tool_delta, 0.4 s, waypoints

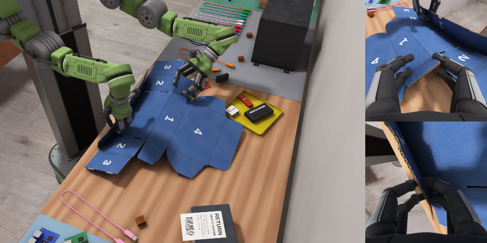R -211 841 790, -17 97 15, 73 23 -64, 0, tips 16 -16 145, 18 -3 139, -18 10 142, -18 -4 141. L 18 792 938, -64 62 -45, -55 4 83, 36, tips 23 19 144, 18 -33 147, -18 -40 147, -18 32 146. Base. Camera 891, 2 72 69, 100 -3 0

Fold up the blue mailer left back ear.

R498501506500500504500t502528486i500482487m500469481r500525483 L465520552501521494512t496513502i500500499m500515497r500501500 B500500500
